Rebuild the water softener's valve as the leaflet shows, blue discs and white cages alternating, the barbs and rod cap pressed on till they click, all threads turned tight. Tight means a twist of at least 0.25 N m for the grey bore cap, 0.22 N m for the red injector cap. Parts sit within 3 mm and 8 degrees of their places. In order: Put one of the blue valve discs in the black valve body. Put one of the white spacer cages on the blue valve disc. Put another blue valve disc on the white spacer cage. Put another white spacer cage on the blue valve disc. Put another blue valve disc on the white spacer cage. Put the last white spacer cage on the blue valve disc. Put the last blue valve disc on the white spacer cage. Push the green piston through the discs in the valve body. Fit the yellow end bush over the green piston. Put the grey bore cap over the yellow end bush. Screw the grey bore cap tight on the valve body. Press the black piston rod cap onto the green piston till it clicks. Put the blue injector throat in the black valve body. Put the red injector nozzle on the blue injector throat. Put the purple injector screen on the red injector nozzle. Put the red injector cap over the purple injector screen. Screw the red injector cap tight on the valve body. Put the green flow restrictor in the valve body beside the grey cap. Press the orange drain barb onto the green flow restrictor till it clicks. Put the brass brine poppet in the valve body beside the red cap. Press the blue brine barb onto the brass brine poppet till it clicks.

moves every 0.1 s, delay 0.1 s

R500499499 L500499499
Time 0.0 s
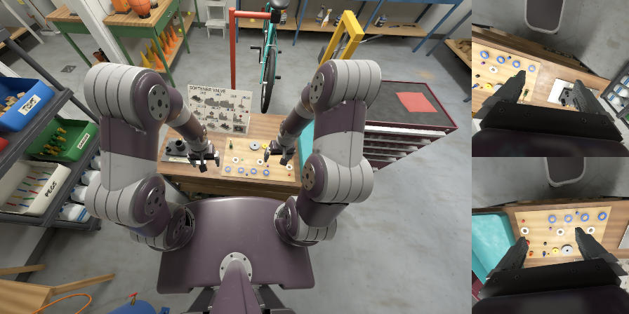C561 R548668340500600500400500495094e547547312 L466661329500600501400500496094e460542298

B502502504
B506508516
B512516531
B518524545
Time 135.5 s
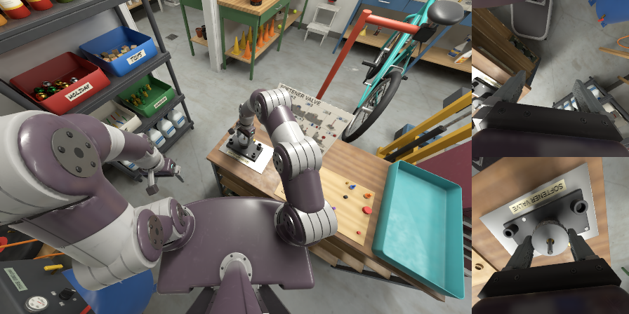C561 R511687382499600500436499577068e525580336 L436645305500600501400500496094e450532265

R500499499499558499500
R500499499499555500500
R500499499499542500500
R500499499499527500500
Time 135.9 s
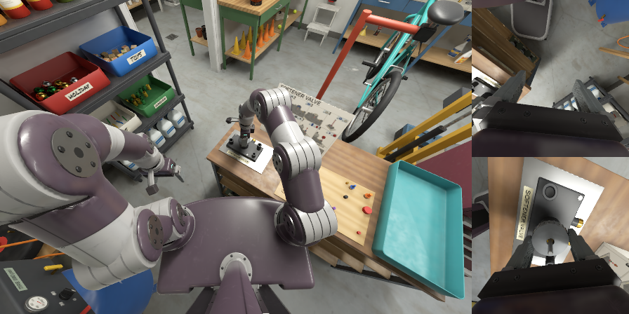C561 R512687382500600501513499599068e525580336 L436645305500600500400500496094e451532265

R500499499499514500500
hold
R500499499499502501500
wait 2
R500499499499501501511
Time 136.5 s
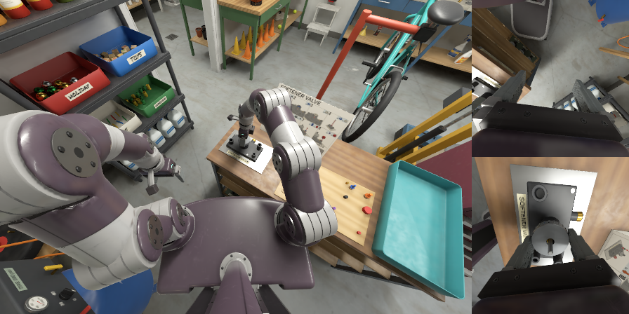C561 R512687382501600501529499596068e525580336 L436645305500600500400500496094e451532265

hold
R500499499
hold
hold
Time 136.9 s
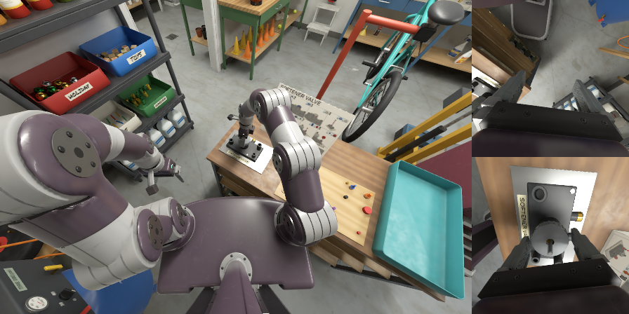C561 R511687382500600500530500596079e525580336 L436645305500600500400500496094e451532265

hold
hold
R501493499
R500485499
R500472499
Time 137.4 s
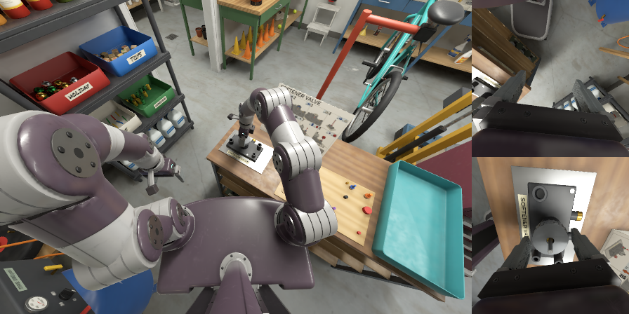C561 R512685382500600500530500596079e525580335 L436645305500600500400500496094e451532265

R501463499
R503463498
R506470496500498500460
R512482492499496500460
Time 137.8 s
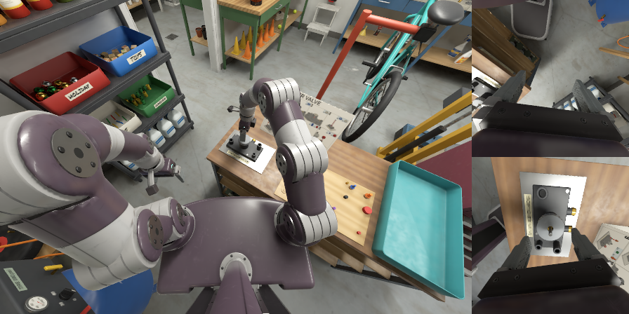C561 R513670382500600501529499596079e527568331 L436645305500600500400500496094e451532265

R520493488499495500460
R530499483500493500500
R539502478500491500500
R547504472500489499460
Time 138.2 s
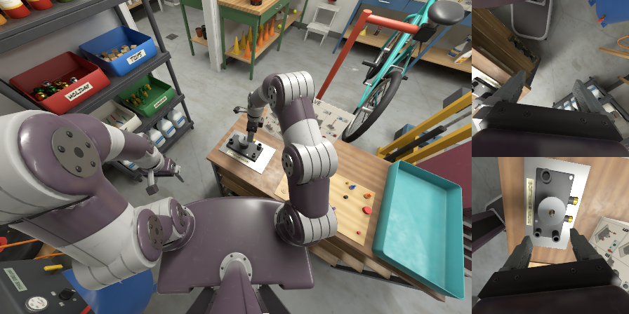C561 R522669376499600500520500598059e532564328 L436645305500600500400500496094e451533265

R552505469500486499486
R554506467500484499500
R555507467500484499500
R555507468499484499500
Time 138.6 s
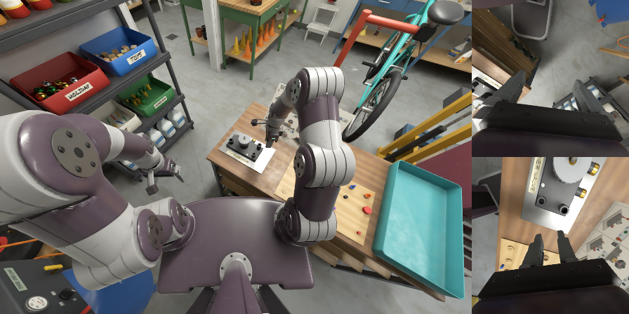C561 R547672362500600501496499600030e547557324 L436645305500600500400500496094e450532265

R555507468499484499500
R555507468500484500500
R554507467500484499500
R554509467500485499500
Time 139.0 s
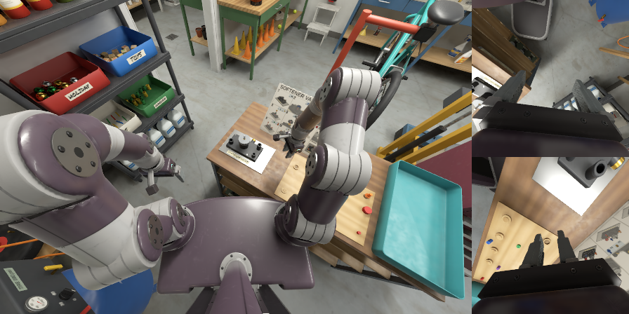C561 R570675349499600501473499596030e562556319 L435645305500600500400500496094e450533265

R554510468499485499500
R554512469499484499500
R554513469500484499500
R553514468500485499500
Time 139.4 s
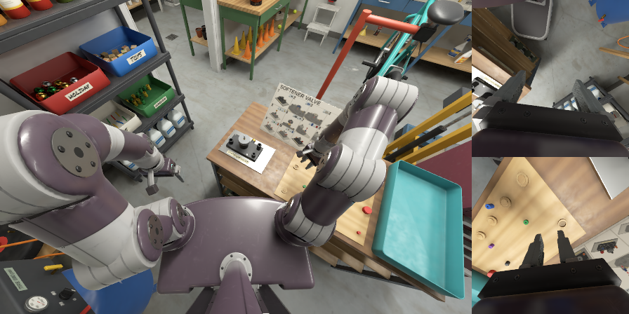C561 R590680338499600500454499589030e574558315 L435645305500600501400500496094e450532265

R553514468500485498500
R554514469500485498500
R554513469500485498500
R554514469500485499500
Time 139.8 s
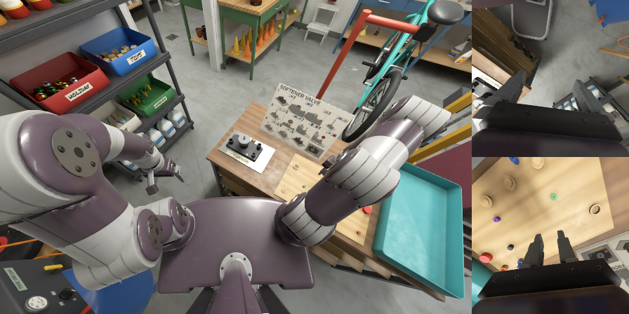C561 R613686325499600501435499576030e591564308 L435645305500600501400500496094e450532265

R553514470499485499500
R551514470499485498500
R548513472500486498500
R538515478500489499500
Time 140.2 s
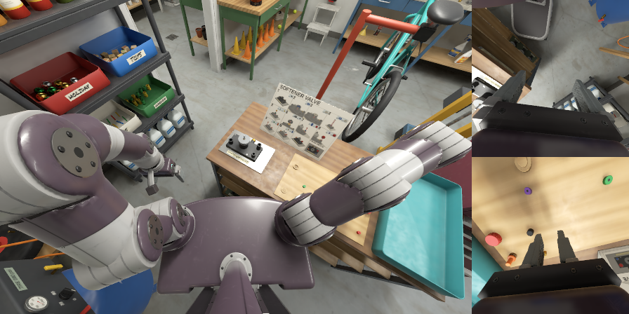C561 R638693311499600500419499558030e608575296 L435645305500600501400500496094e450532265

R527516485500493499500
R515516491
R506514496500499498500
R501508499
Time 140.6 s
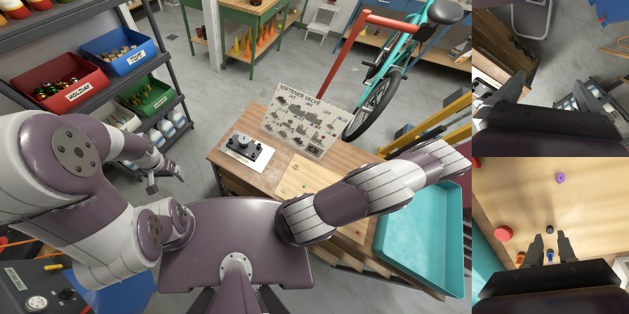C561 R645700306499600500415499552030e613583293 L435645305500600501400500496094e450532265

hold
hold
hold
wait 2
R498499501
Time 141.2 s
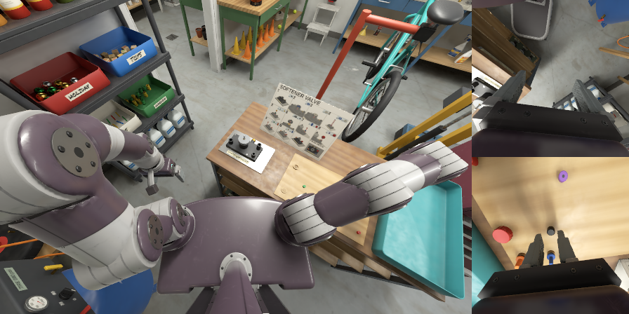C561 R646701306500600500415500552030e613583293 L435645305500600501400500496094e450533265

hold
hold
hold
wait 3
R499503499
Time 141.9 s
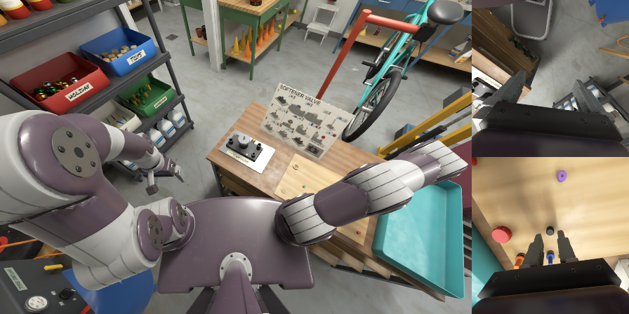C561 R645701307500600500415500552030e613583294 L435645305500600501400500496094e450532265

R498508498
R498512498
R498514498
R499512499
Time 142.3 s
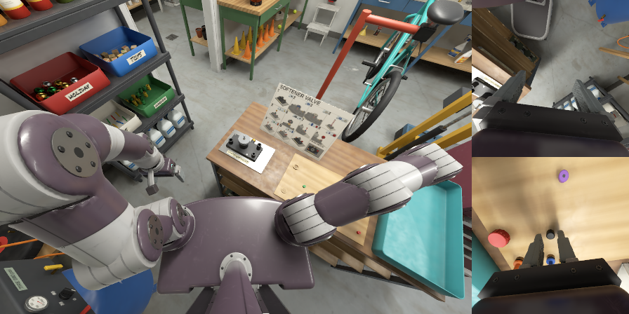C561 R645705306500600500415500552030e614586294 L435645305500600501400500496094e450532265

R499509500
R499504500
hold
hold
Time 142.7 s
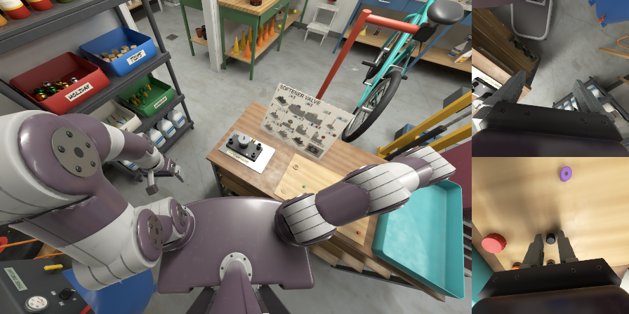C561 R645708306500600500415500552030e614590294 L435645305500600501400500496094e450532265

R499499499500500500478
hold
R499499500
hold
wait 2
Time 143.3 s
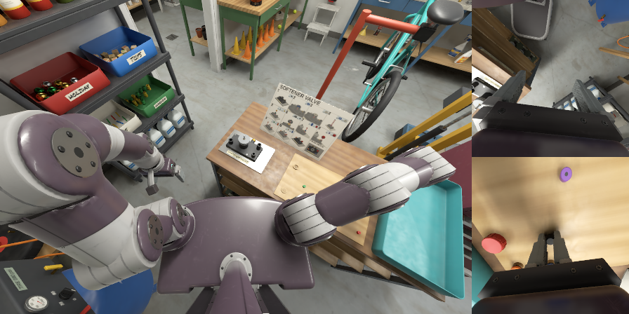C561 R645708306500600500415500552017e614590294 L435645305500600501400500496094e450532265

R498493500
R496486502
R487482506
R477480512
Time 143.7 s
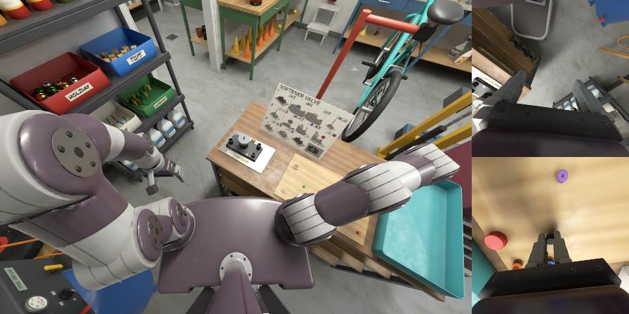C561 R644705307500600500415500552017e613587294 L435645305500600501400500496094e450532265

R465480520
R455480525
R449480528
R447480529
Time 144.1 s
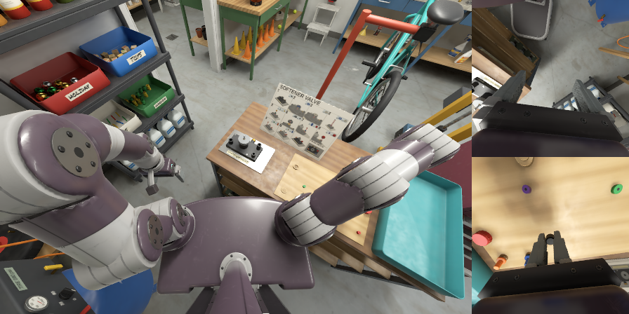C561 R625695317501600500415501552017e602574303 L435645305500600501400500496094e450533265

R447480530500500501500
R447480530
R447480530
R447480529
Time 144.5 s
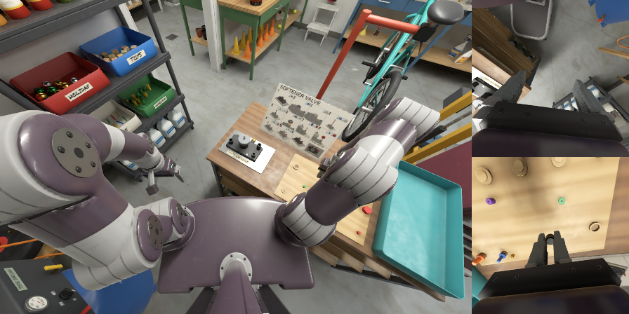C561 R603687330501600500415501552017e586565312 L435645305500600500400500496094e450532265

R447480530
R447481530
R446482530
R446484530500500502500
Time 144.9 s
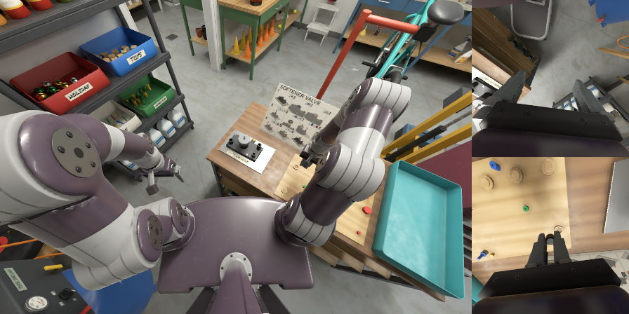C561 R584680341501600500415501553017e573560316 L435645305500600500400500496094e450532265

R445486531
R445489531
R445490532
R445490531
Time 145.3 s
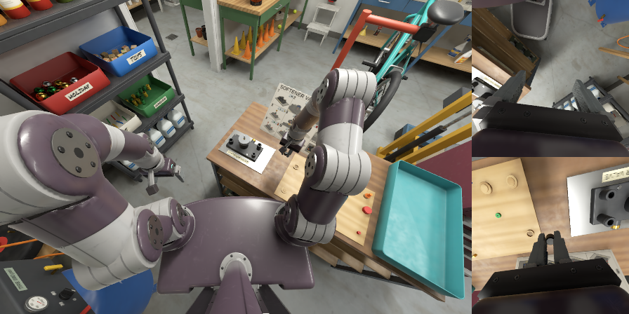C561 R561675354501600500415501553017e557557321 L436645305500600500400500496094e450532265

R445489531
R445490531
R445490532500500501500
R446490531
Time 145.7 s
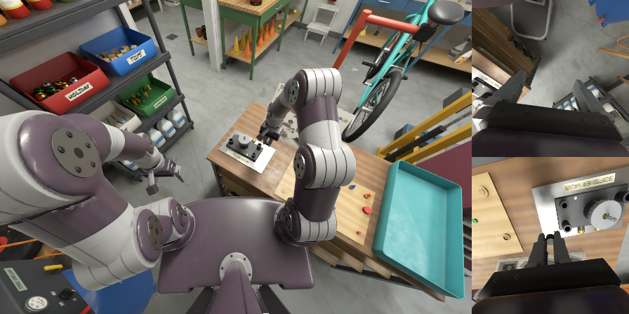C561 R535670369501600500415501553017e539560325 L436645305500600501400500496094e451532265

R448490529
R453492526
R464498520
R475504514
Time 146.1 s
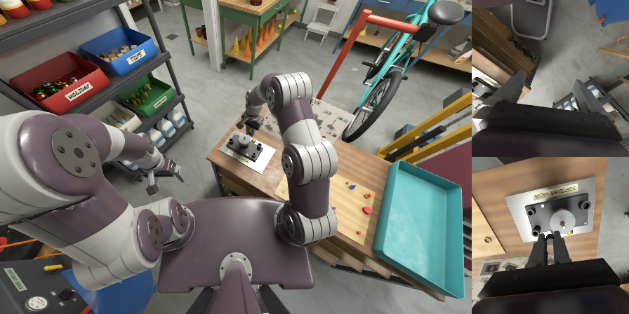C561 R517667379501600500415501553017e530564328 L436645305500600501400500496094e451532265

R486510508
R494512503
R499507500
hold
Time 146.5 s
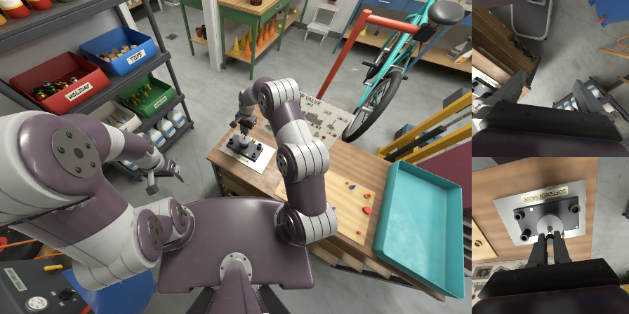C561 R511671382500600500415501553017e526570331 L436645305500600501400500496094e451532265

R501499499
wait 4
R501499499
hold
hold
R501500498
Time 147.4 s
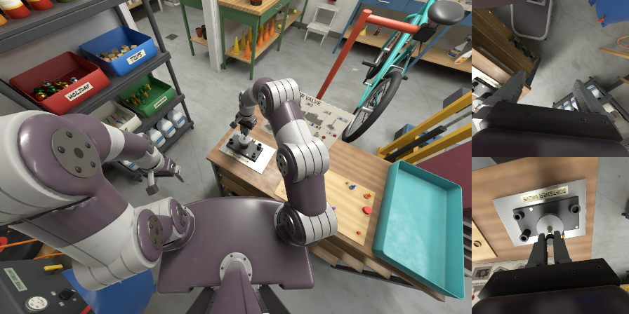C561 R512672382500600500415500553017e526570331 L436645305500600500400500496094e451532265

hold
R501499499
hold
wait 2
R500503499
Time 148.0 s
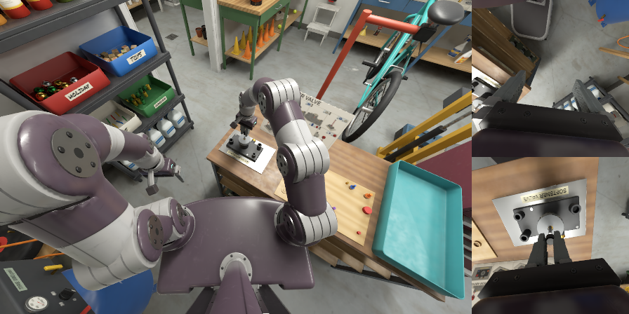C561 R512672382500600500415500553017e526570331 L436645305500600500400500496094e451532265

R500506498
R500508498
R500509499
R500508499
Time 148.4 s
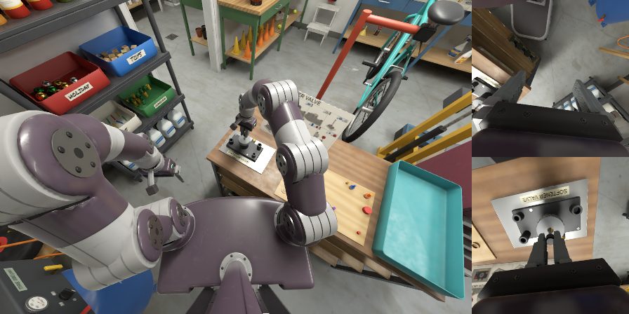C561 R512675382500600500415500553017e526572332 L436645305500600501400500496094e451532265

R501506499
hold
hold
R500499499
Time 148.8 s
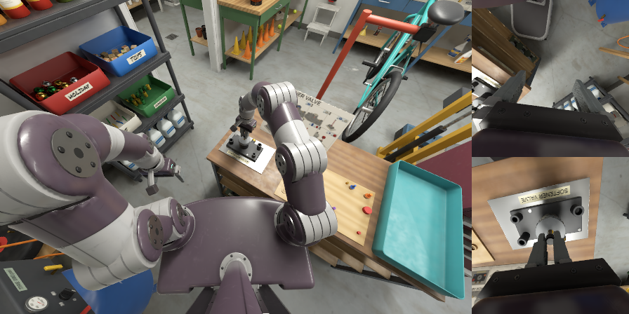C561 R512677382500600500415500553017e526574332 L436645305500600501400500496094e451532265

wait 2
R501501499
R501503499
R501504499
R501506498
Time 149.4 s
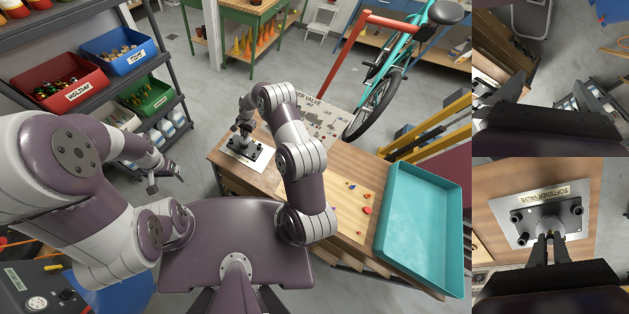C561 R512677382500600500415500553017e526574333 L436645305500600501400500496094e451532265

hold
hold
R500502498
R500498499
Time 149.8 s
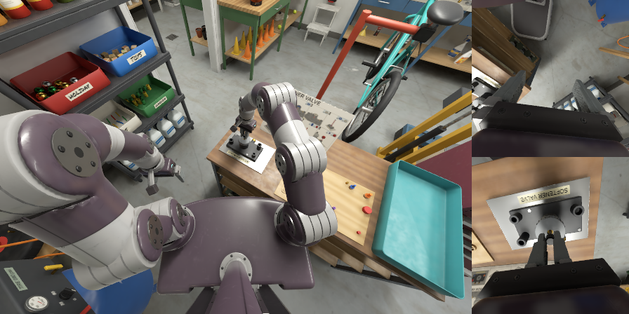C561 R512678382500600501415500553017e526574333 L436645305500600501400500496094e451533265

R500494499
R500491499
R501493498
hold
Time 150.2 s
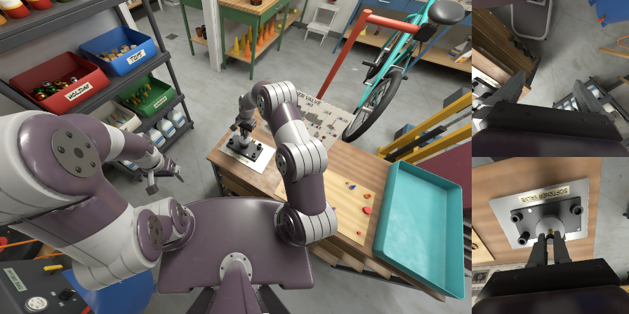C561 R512676382500600500415500553017e526573332 L436645304500600500400500496094e451532264

hold
R500498499
R500500499
R501502499
R501504499
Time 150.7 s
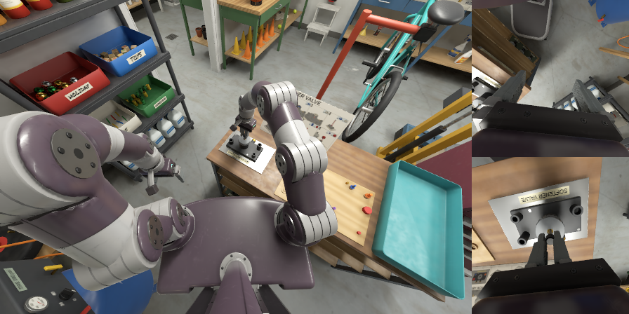C561 R512677382500600500415500553017e526573332 L436645305500600501400500496094e451532265

R500503499
R500501499
hold
hold
R501499498500500500510
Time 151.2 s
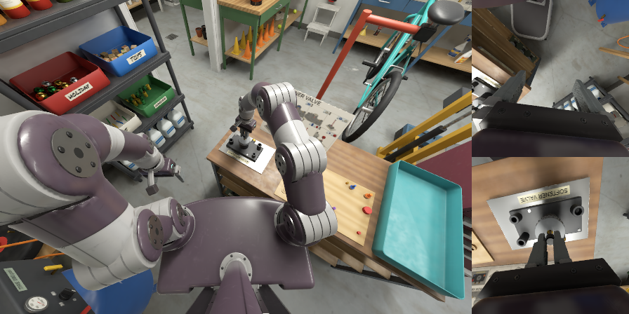C561 R511678382500600500415500553017e526574333 L436645305500600500400500496094e451532265

hold
hold
hold
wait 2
R500493499
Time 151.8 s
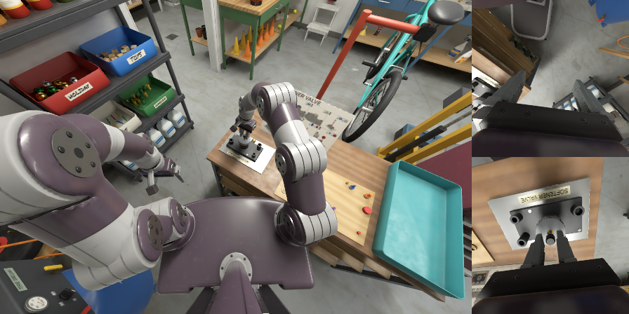C561 R512678382500600500415500553027e526574333 L436645305500600500400500496094e451532265

R500485499
R502477498
R504474495
R509481489
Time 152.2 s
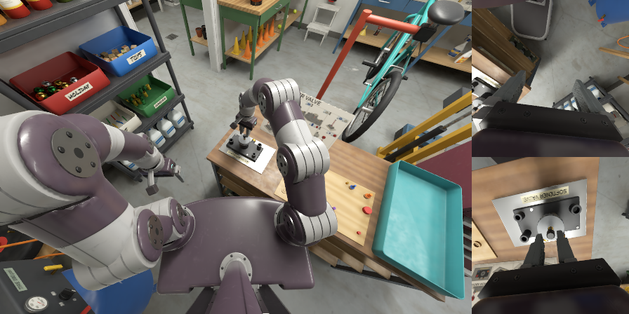C561 R512671382500600500415500553027e526570331 L436645305500600500400500496094e451532265

R514491483
R523498473
R532501463
R538505455
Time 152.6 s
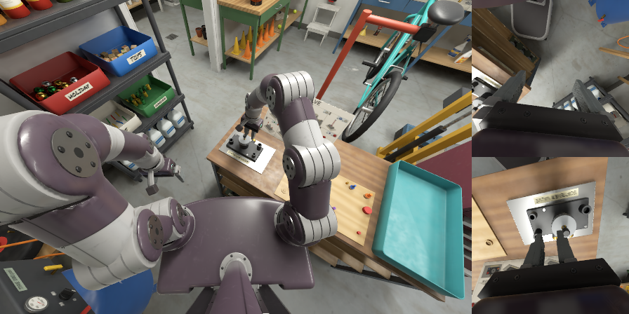C561 R521668371500600500415500553027e532560324 L436645305500600500400500496094e451532265

R541509451e520482488 Le500501500
R542511450
R542512450
R542513450
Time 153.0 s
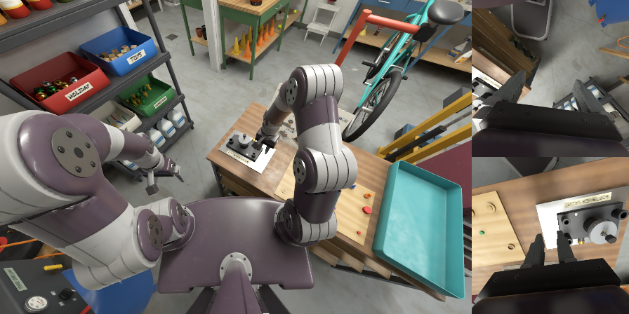C561 R537672353499600501415499553027e539554320 L436645305500600500400500496094e451532265

R542513450
R541515450
R541517450
R541518451
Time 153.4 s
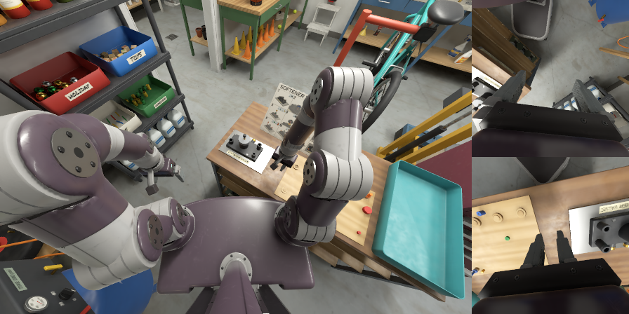C561 R554678332499600500415499552027e551553317 L436645305500600500400500496094e450532265

R540519451500500499500e544515497
R539520450e551518495
R539519452e556520486
R538519453
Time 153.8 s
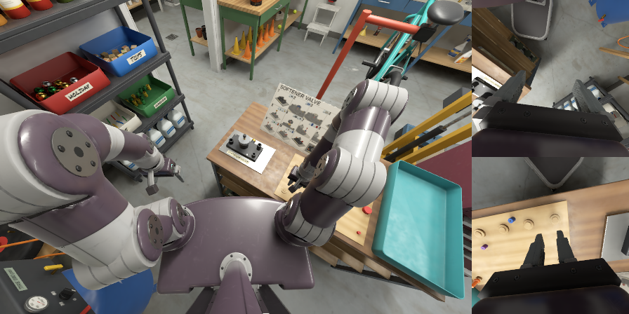C561 R574688309499600501415498552027e576561312 L436645305500600500400500496094e450532265

R536519456
R529520464
R521520474
R512518485
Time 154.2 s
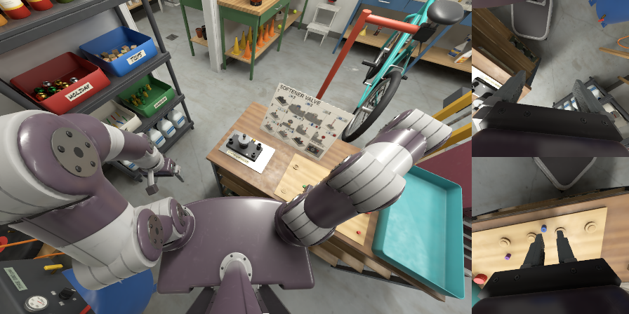C561 R585695296499600501415498552027e593568303 L435645305500600501400500496094e450532265

R505515494
R501509499
hold
hold
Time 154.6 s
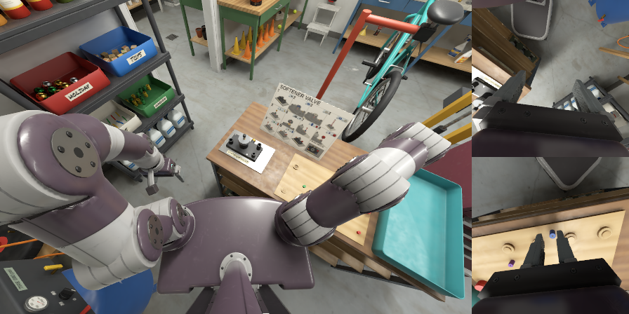C561 R588701293500600500415499553027e599575300 L435645305500600501400500496094e450532265

hold
hold
hold
R499500501
hold
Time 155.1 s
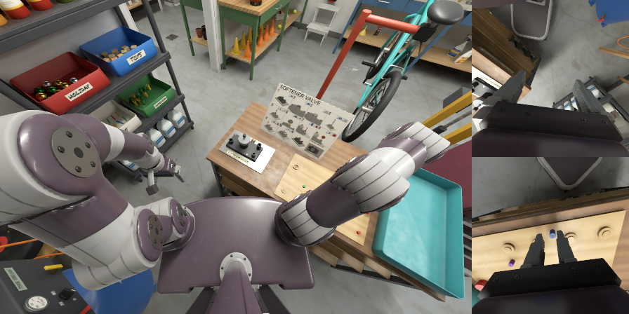C561 R588701293500600500415500553027e599575300 L435645305500600501400500496094e450532265

hold
hold
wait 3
R499505501
R498510502
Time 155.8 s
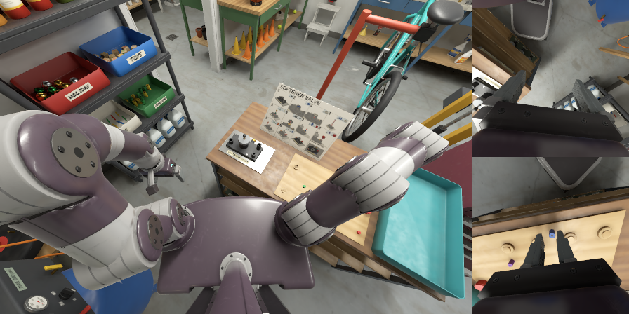C561 R588701293500600500415500553027e599576301 L435645305500600501400500496094e450532265

R498512502
R499511501
R499507500
hold
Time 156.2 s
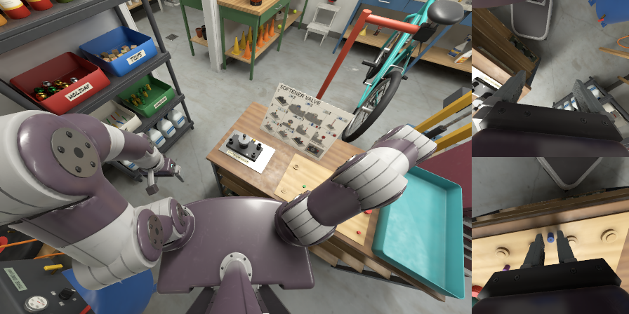C561 R587707294500600500415500553027e600582303 L435645305500600501400500496094e450532265

hold
R499499499500500500483
hold
R500499500
